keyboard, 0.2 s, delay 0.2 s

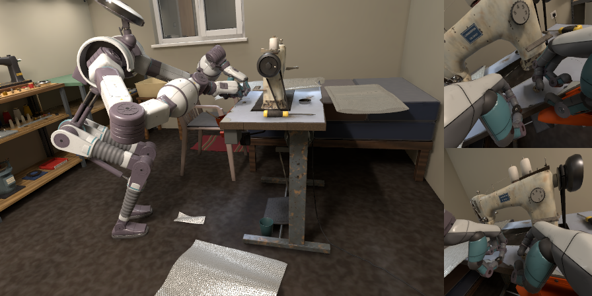R 39 334 1475, 27 63 73, 96 -17 -21, 3, tips 24 41 133, 26 76 135, 9 54 92. L 64 357 1552, -1 100 0, -98 -1 19, 7, tips 25 -39 132, 26 -76 135, 8 -56 79. Base. Camera 1132, -3 39 92, 100 8 0

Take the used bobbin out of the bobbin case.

R> x1 L> d3 f3 s1 e1 l2 x7
